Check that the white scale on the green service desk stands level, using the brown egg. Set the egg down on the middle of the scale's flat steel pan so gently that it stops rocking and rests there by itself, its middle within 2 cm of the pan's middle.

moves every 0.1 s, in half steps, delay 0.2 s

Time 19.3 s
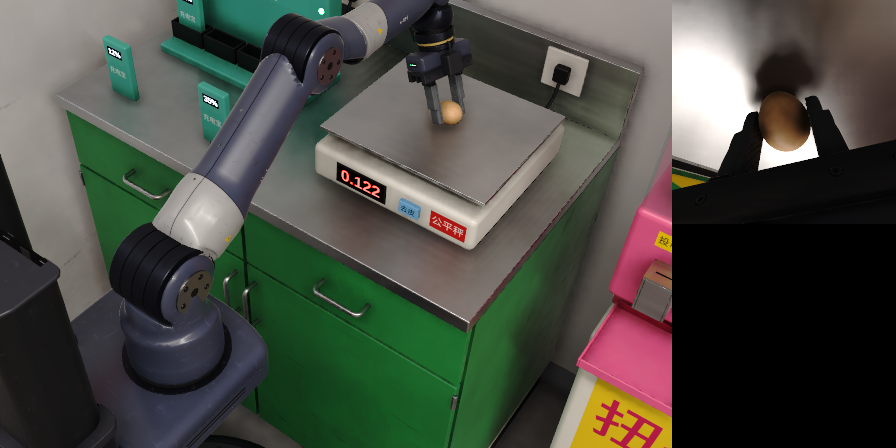C545 R553730552524591467580501560041e491668503

hold
hold
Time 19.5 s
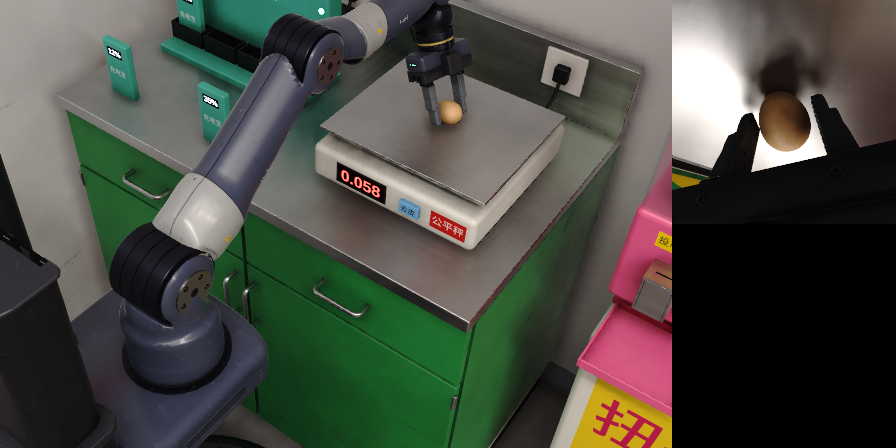C545 R553730552524591467580501560060e491668503

hold
hold
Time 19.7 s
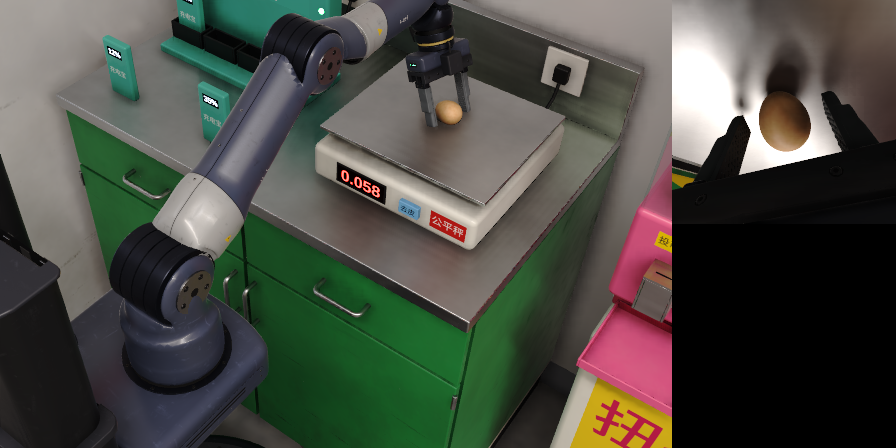C545 R553730552524591467580501560072e491668503

R496488502
R493476505
R489460509
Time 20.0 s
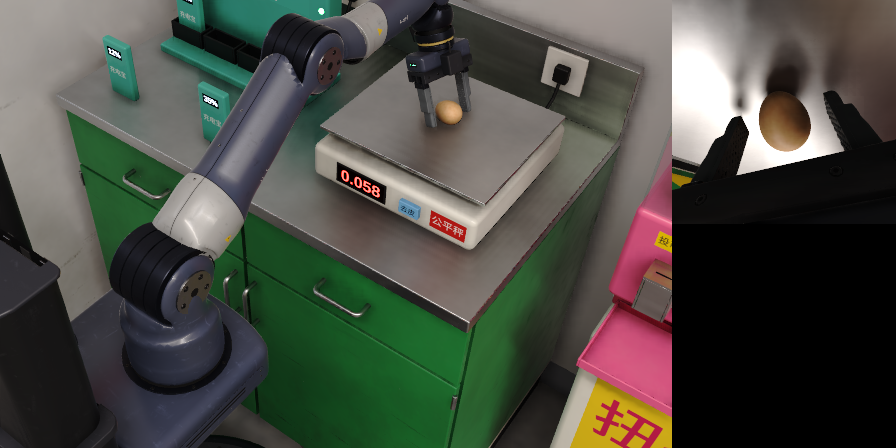C545 R553730552524591467580501560072e491668503

R483448511
R478434509
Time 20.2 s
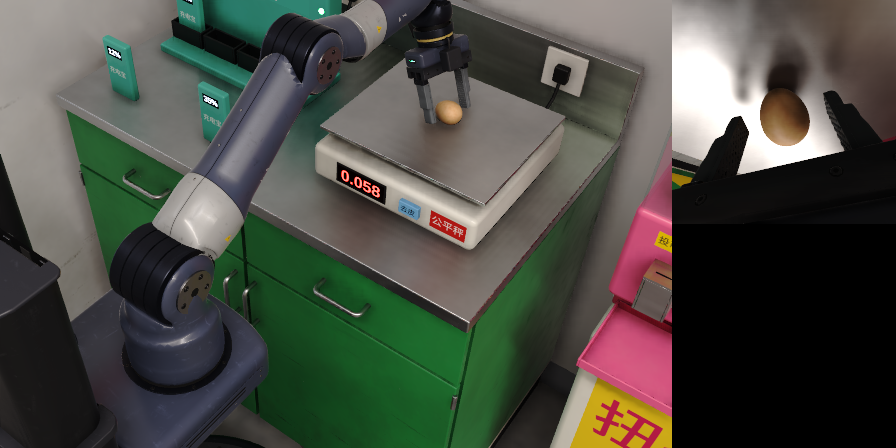C545 R552727553524591467580501560072e490668504

R473426507
R471430499
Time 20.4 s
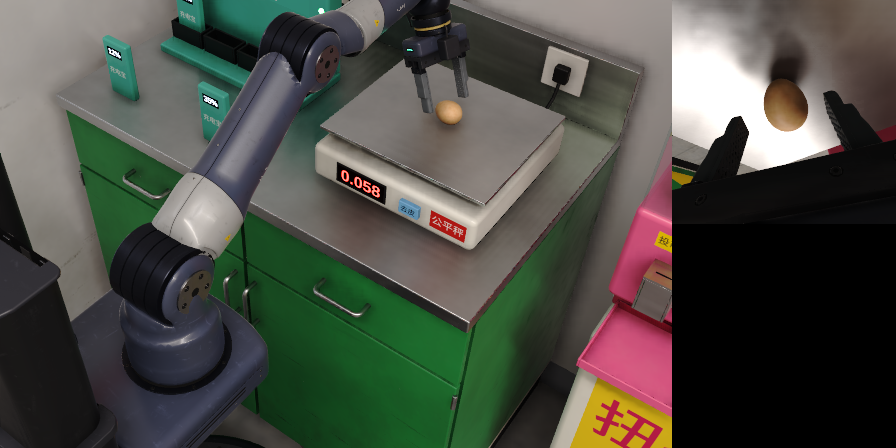C545 R550721554524591467580501560072e489667504

R472440490
R476456484
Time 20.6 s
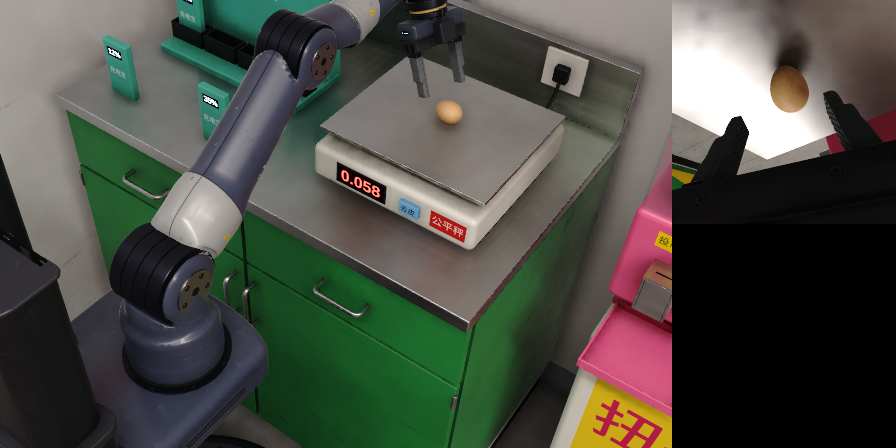C545 R547713555524591467580500560072e487665504

R480468483
R486482488
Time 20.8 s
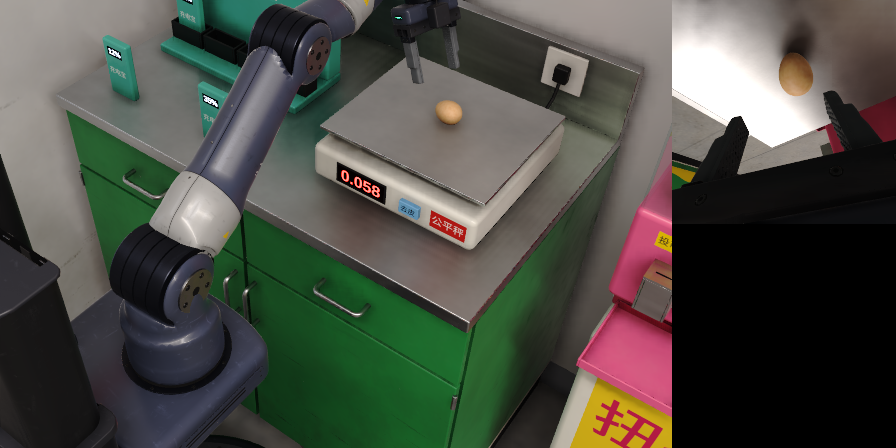C545 R545707554524591467580500560072e485661502

hold
hold
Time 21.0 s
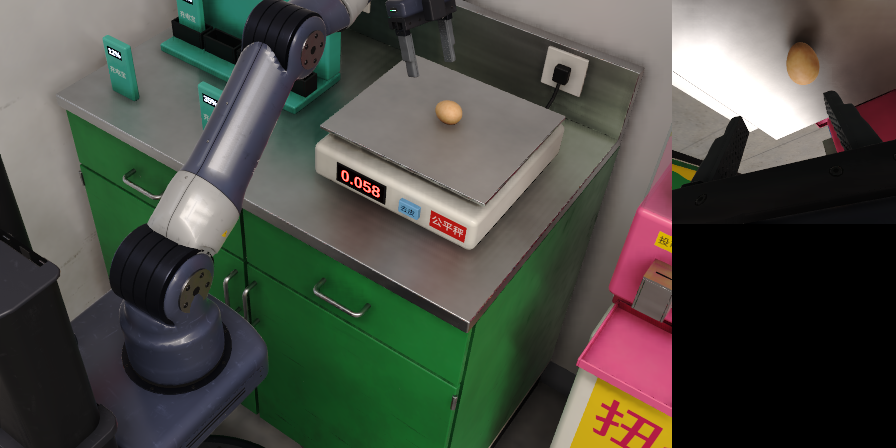C545 R543704552524591467580500560072e484659501

R501498497
hold
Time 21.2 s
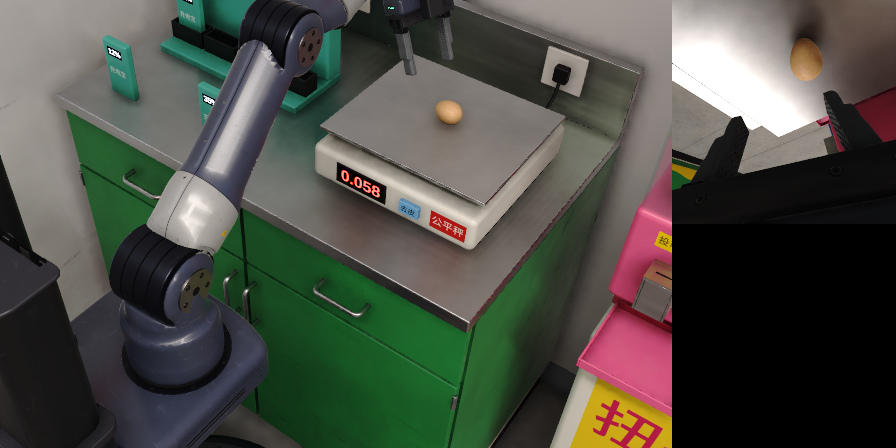C545 R542704552524591467580500560072e484659501

hold
hold
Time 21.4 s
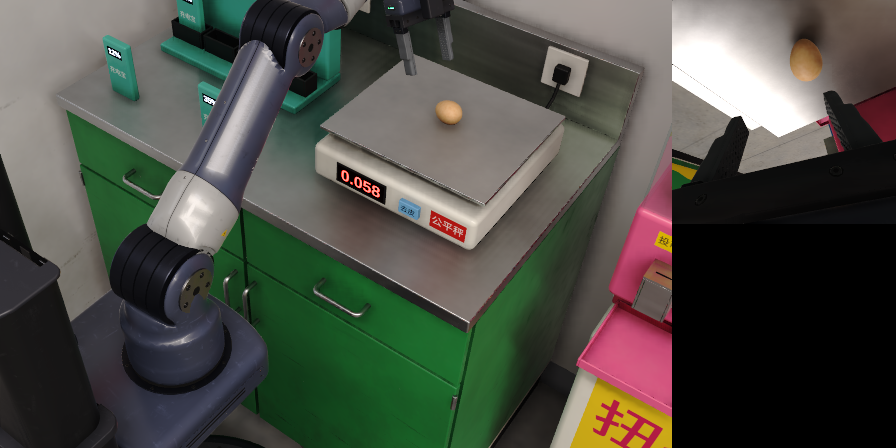C545 R542704552524591467580501560072e484659501

hold
hold
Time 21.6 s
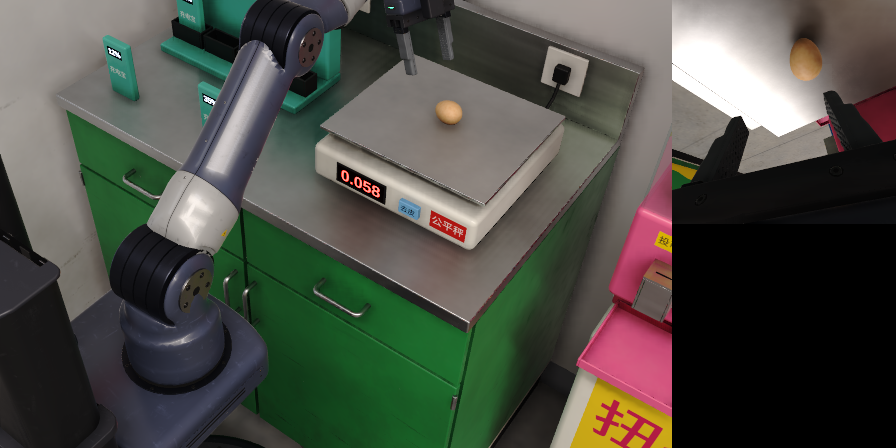C545 R542704552524591467580501560072e484659501

hold
hold
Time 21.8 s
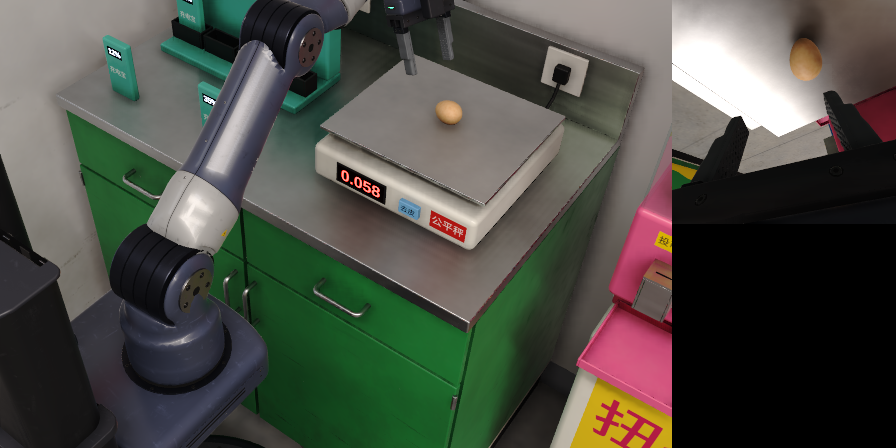C545 R542704552524591467580501560072e484659501

hold
hold
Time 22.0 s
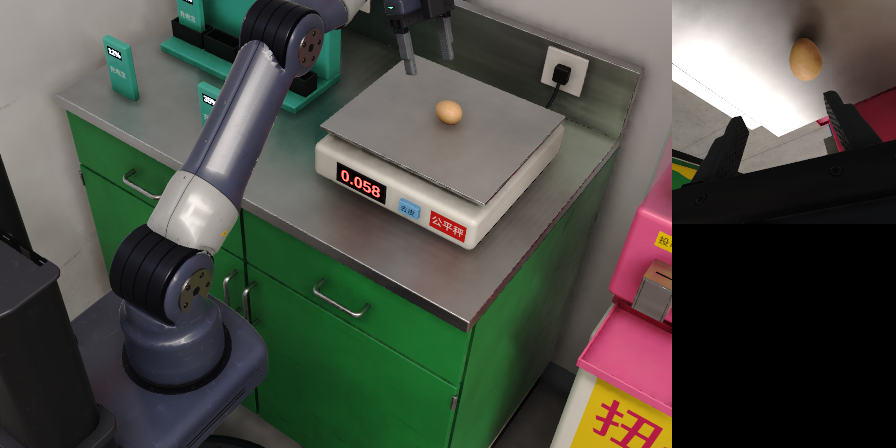C545 R542704552524591467580501560072e484659501

hold
hold
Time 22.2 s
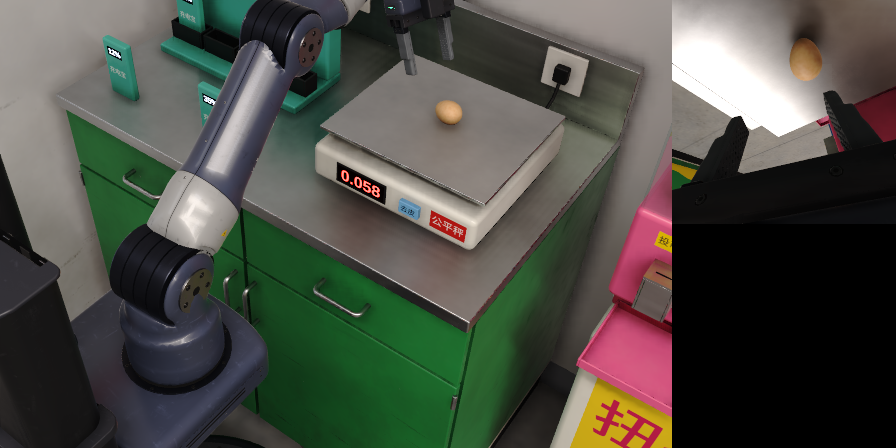C545 R542704552524591467580501560072e484659501

done
